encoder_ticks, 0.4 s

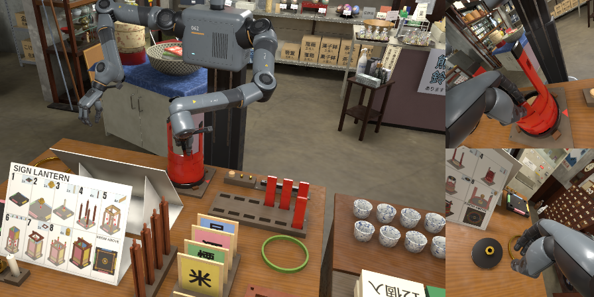R joints 36 98 -74 126 24 -46 97, 495 -372 208, 0 0 -100, 94 -34 0, 17, tips 17 30 123, 25 64 125, 6 63 125, -13 40 67. L joints 55 29 -53 70 102 -101 -94, 509 74 183, -15 3 -99, 80 60 -10, 2, tips 17 -38 123, 24 -56 125, 6 -57 124, -14 -43 56. Torso joints 802. Base. Camera 1619 616 938, -81 -29 -51, -36 93 4
2455,3163,1204,3485,2316,1523,3152,17,17,30,123,25,64,125,6,63,125,-13,40,67,2678,2379,1448,2845,3209,897,983,2,17,-38,123,24,-56,125,6,-57,124,-14,-43,56,802,0,0,2048

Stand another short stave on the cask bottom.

2455,3163,1204,3485,2316,1523,3152,17,17,30,123,25,64,125,6,63,125,-13,40,67,2673,2371,1443,2832,3200,903,971,0,22,-66,110,23,-39,117,6,-44,117,-13,-43,56,802,0,0,2048
